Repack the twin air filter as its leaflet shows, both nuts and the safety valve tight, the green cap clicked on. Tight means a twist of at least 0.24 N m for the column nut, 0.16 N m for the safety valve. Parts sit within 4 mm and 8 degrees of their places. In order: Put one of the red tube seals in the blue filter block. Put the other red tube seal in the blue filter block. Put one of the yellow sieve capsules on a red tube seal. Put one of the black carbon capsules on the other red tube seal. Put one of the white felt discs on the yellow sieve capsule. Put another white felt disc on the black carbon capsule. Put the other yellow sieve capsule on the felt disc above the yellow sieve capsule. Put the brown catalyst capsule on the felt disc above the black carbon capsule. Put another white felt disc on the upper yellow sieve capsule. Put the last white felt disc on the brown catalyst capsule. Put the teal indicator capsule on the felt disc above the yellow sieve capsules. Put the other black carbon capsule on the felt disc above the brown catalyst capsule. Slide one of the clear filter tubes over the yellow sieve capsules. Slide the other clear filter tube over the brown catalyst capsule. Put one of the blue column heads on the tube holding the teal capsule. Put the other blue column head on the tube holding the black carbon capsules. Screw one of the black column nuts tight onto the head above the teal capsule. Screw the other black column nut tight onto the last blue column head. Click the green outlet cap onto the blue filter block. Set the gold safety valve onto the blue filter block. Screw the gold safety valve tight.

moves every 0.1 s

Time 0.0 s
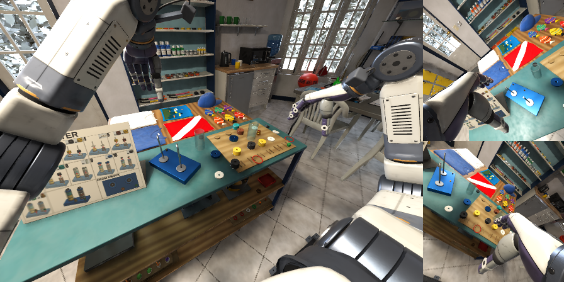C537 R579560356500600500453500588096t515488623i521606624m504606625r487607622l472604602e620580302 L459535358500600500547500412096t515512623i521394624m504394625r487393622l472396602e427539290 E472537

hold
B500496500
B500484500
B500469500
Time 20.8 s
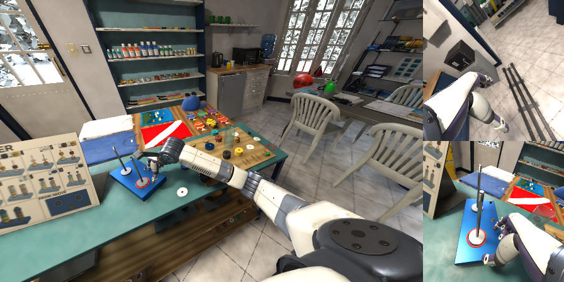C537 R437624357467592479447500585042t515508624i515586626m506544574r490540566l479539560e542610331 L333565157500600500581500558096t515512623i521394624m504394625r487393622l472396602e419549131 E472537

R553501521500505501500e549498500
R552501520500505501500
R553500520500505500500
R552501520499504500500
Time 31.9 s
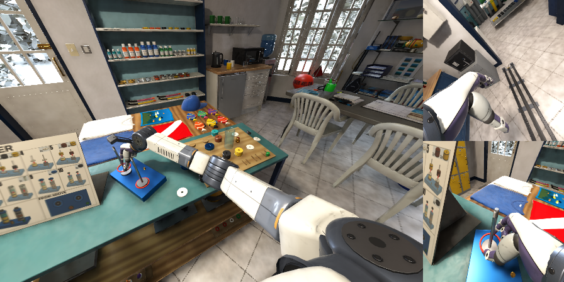C537 R398623368462587469435499576026t515517624i516572625m506545563r490543556l478541551e507591331 L333565157500600500581500558096t515512623i521394624m504394625r487393622l472396602e419549131 E472537

R500519500r500499501
R500512500i500495499
R500510500t500506500i500494499
R500507499t501508500i501492499m500500499r499501499
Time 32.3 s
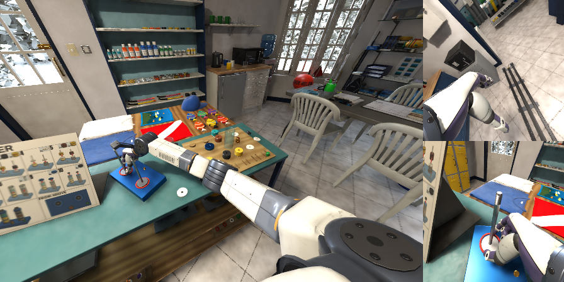C537 R398628368462587469435499576026t515517624i515571625m506545564r490542557l478541552e507594329 L333565157500600500581500558096t515512623i521394624m504394625r487393622l472396602e419550131 E472537

Rt500510499i501491498
Rt500511498i501490498l500500499
Rt500507499i500494499r500500499
Rt500504499i500497499l501500500
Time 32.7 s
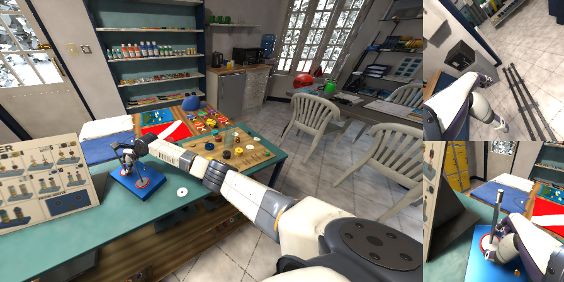C537 R398628368462587469435499576026t515517624i515571625m506545563r490543556l478541551e507594329 L333565157500600500581500558096t515512623i521394624m504394625r487393622l472396602e419550131 E472537

Rt500503500i500498500m500500501r500499501l501500501
Rt500499500i500503500m500499505r500498503
Rt500495500i500509500m500500506r501497506l500499504
Rt500494500i500511500m500500506r500499505l501498507
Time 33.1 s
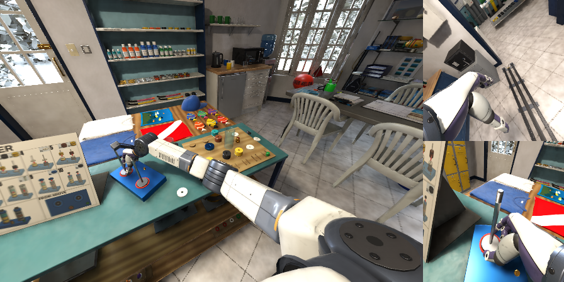C537 R398628368462587469435499576031t515514624i515577625m506544569r490540561l478540554e507594329 L333565157500600500581500558096t515512623i521394624m504394625r487393622l472396602e419550131 E472537

Rt500495500m500500506r500500503
Rm500499505r500500502l500499504
Rr500500502l500500502
Rm500500501r500500502
R503495501r500500502
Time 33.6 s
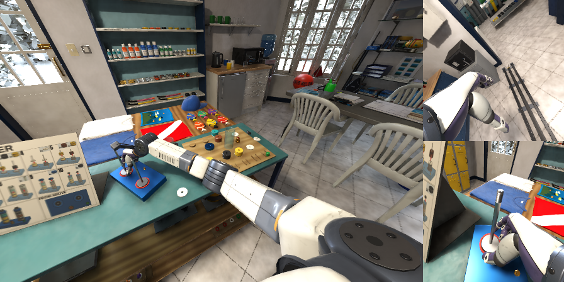C537 R398628368462587469435499576037t515510624i515583625m506543574r490540564l478539560e507594329 L333565157500600500581500558096t515512623i521394624m504394625r487393622l472396602e419550131 E472537

R507487501r500500502
R520484503
R537488505501500499500
R550493507501500498500
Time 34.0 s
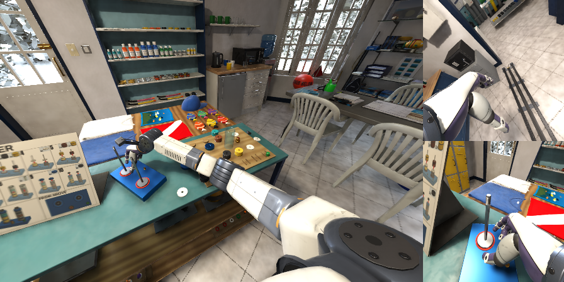C537 R404624369462587469435499576037t515510624i515583625m506543574r490540566l479539560e516596333 L333565157500600500581500558096t515512623i521394624m504394625r487393622l472396602e419550131 E472537

R556494508501500498500e552509514
R558495508501500498500
R558497507501499498500
R557497507501499498500
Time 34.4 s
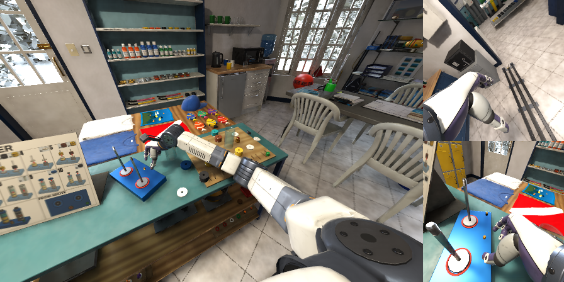C537 R429621372465589472436499577037t515510624i515583625m506543574r490540566l479539560e537600337 L333565157500600500582500558096t515512623i521394624m504394625r487393622l472396602e419550131 E472537

R558497508501499498500
R558497508501500498500
R559498508501500498500
R558499507501500497500
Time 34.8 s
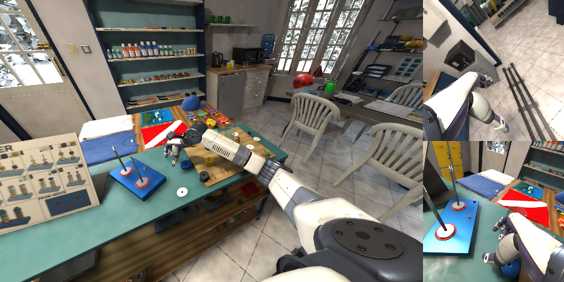C537 R454620376467591474436498577037t515510624i515583625m506543574r490540566l479539560e558601336 L333565157500600500582500558096t515512623i521394624m504394625r487393622l472396602e419549131 E472537

R557500508e548491494
R557500508501499498500
R557501508501499498500
R557501508501500498500
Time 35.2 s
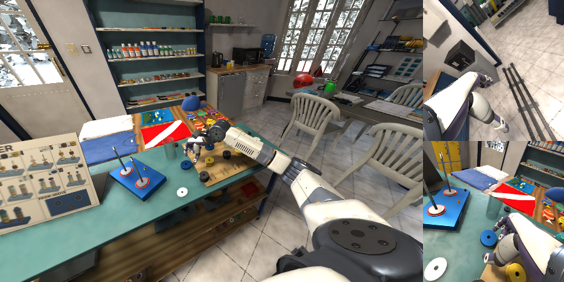C537 R477620379470592476435499576037t515510624i515583625m506543574r490540566l479539560e578597333 L333565157500600500582500558096t515512623i521394624m504394625r487393622l472396602e419550131 E472537

R556501508501500498500
R549500506
R538500505501500499500
R522500503500500499500
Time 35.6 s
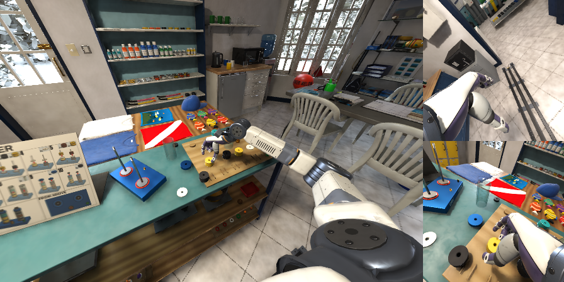C537 R497620382471593477436499577037t515510624i515583625m506543574r490540566l479539560e593592327 L333565157500600500581500558096t515512623i521394624m504394625r487393622l472396602e419550131 E472537

R510501502
hold
hold
hold
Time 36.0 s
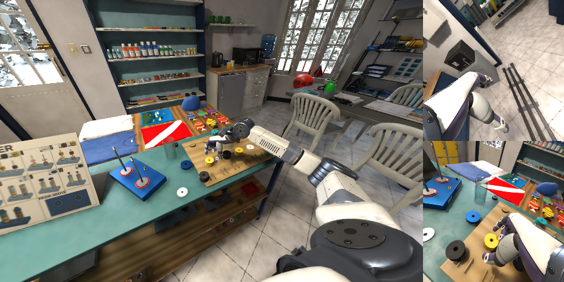C537 R500621382472593477436500576037t515510624i515583625m506543574r490540566l479539560e594591326 L333565157500600500581500558096t515512623i521394624m504394625r487393622l472396602e419549131 E472537

R497510506
R494519512500500499500
R494522512
R496518508
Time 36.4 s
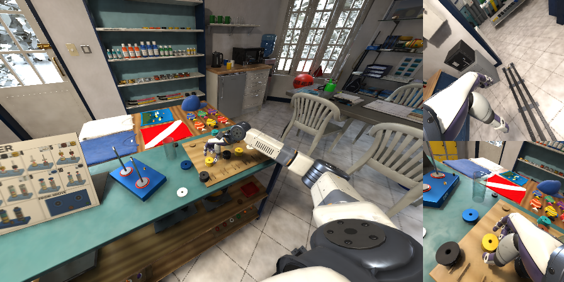C537 R498626386473593477435501576037t515510624i515583625m506543574r490540566l479539560e591594327 L333565157500600500581500558096t515512623i521394624m504394625r487393622l472396602e419549131 E472537

R498516503501500500500
R499514501
R500509500
R500504500
